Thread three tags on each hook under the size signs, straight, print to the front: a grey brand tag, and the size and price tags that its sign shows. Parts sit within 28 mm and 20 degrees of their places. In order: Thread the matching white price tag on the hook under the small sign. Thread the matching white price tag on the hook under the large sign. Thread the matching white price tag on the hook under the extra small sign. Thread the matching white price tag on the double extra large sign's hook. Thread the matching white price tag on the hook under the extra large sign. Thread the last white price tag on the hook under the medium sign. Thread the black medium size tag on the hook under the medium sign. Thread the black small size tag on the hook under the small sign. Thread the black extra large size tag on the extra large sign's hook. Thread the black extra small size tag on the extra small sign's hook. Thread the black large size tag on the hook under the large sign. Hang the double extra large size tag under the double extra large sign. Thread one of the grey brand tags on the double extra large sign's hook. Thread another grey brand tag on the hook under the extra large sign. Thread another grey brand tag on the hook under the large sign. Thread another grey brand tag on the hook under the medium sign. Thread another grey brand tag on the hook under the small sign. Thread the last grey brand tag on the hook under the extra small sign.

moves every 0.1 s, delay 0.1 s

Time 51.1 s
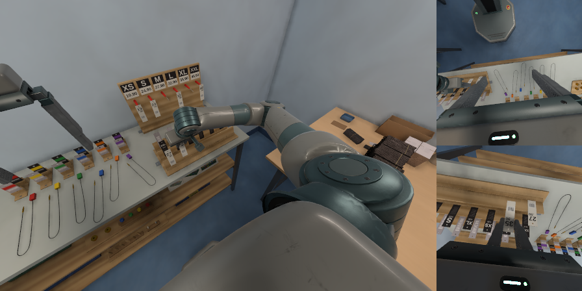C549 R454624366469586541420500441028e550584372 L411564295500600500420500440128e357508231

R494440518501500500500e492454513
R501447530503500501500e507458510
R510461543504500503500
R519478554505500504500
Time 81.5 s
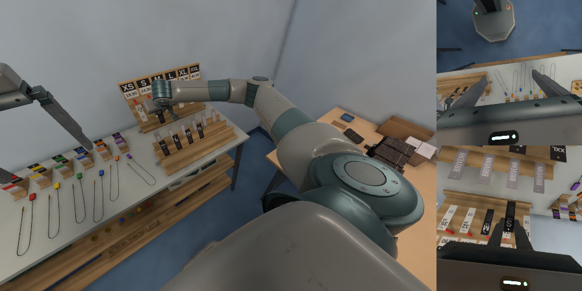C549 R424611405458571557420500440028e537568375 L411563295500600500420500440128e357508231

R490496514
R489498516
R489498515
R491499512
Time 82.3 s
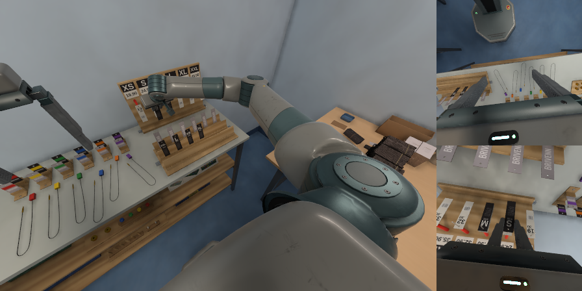C549 R418611413458571556420500440028e532567375 L411563295500600500420500440128e357508231

hold
hold
R500499501
R498499503
R495499507
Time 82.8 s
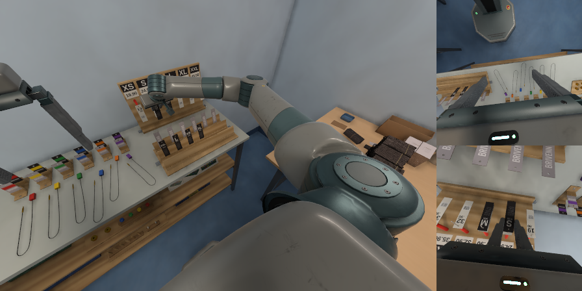C549 R418611414458571557420500440028e531567375 L411563295500600500420500440128e357508231

R493498510
R493499510
R494499508
hold
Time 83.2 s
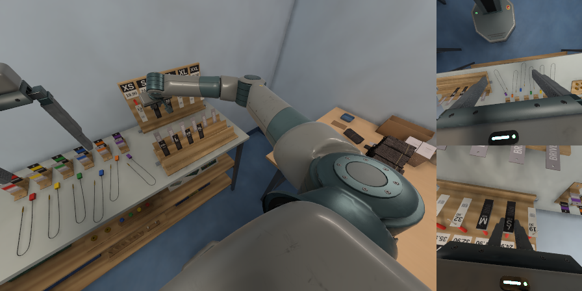C549 R415611417458571556420500440028e529566374 L411563295500600500420500440128e357508231

R499499502501500500512
hold
hold
hold
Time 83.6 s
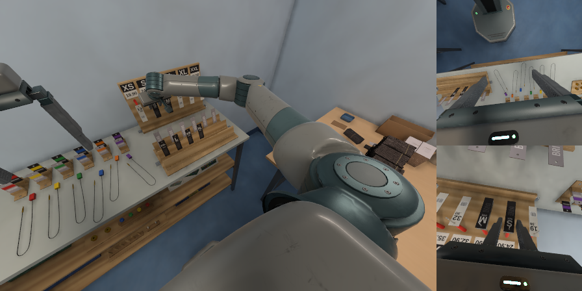C549 R415611418458571557420501440040e528566374 L411563295500600500420500440128e357508231

R501499497
R507499490
R514499480500500500505
R524499468
R532499460499500500503
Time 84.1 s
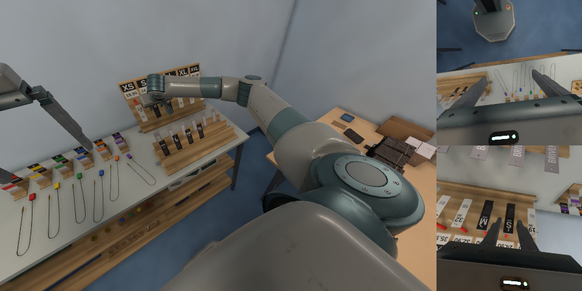C549 R418611413458571557420501440045e532567375 L411563295500600500420500440128e357508231

R544503461498500499500
R553507467496500498500
R561512476495500496500
R564514483493500495500
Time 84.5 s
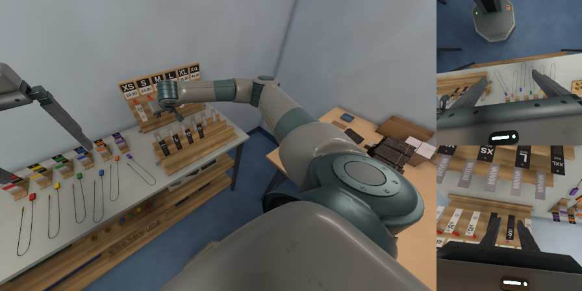C549 R434613402459573555420500440046e546568376 L411563295500600500420500440128e357508231

R566516487492500494500
R567516488492500494500
R567516488492501494500
R565515488493501495500
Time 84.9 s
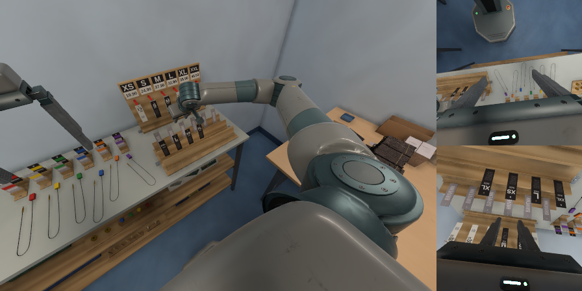C549 R456618398464580549420500441046e565567374 L411563295500600500420500440128e357508231

R559514489493500495500
R551512491494500496500
R539509493496500496500
R527506495497500497500
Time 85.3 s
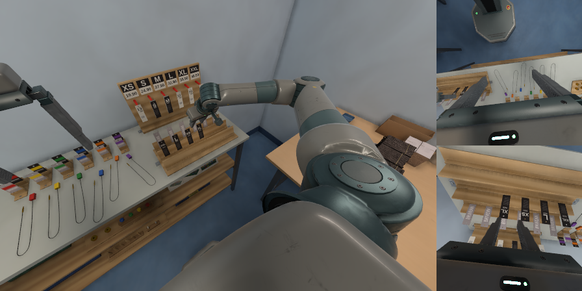C549 R472623395468584543419500441046e577566371 L411563295500600500420500440128e357508231

R515503496
hold
hold
hold
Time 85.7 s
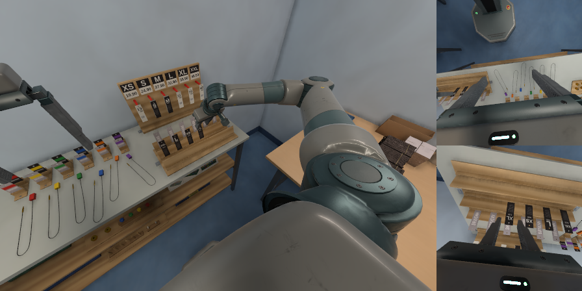C549 R478624394470586542419500441046e583565369 L411563295500600500420500440128e357508231

hold
hold
hold
R499499499
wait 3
R497507503500500500497
R494515507500500500493
R492522510
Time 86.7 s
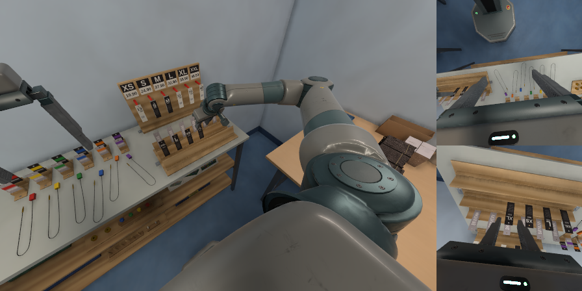C549 R477624395470586542419500441044e583565369 L411563295500600500420500440128e357508231

R491523511
R493519509
R495514506
hold
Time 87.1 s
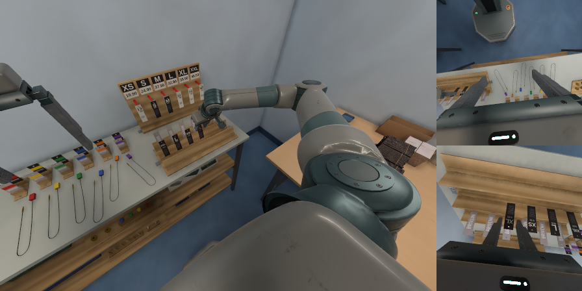C549 R474633399470586541419500441039e580569370 L411563295500600500420500440128e357508231

R499502500
hold
R500499499500500500486
hold
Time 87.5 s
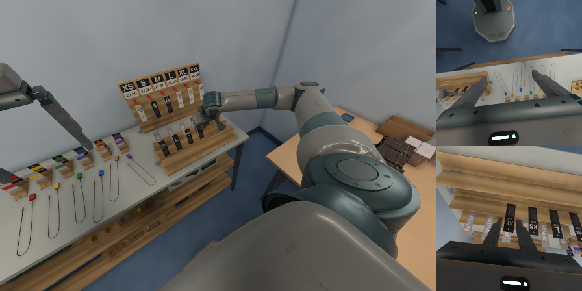C549 R474634399470586541419500441039e579570370 L411563295500600500420500440128e357508231

hold
hold
R500497499500500500497
R498488501
R497477503
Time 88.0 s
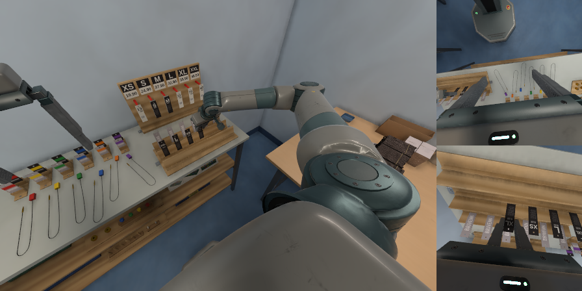C549 R474633399470586541419500441028e579570370 L411563295500600500420500440128e357508231

R494463506
R493452508
R492444510
R492440512501500500500
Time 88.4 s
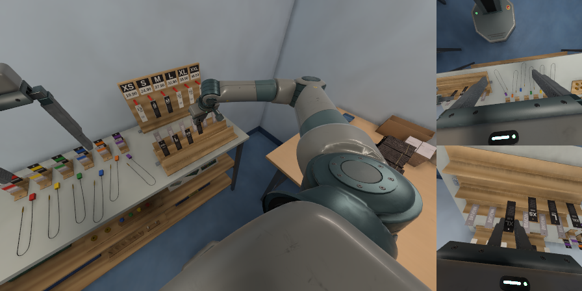C549 R472619402470586541420500441028e577564371 L411563295500600500420500440128e357508231

R494443521503500502500
R498450531506500504500
R505467545509500507500
R510484554512500509500
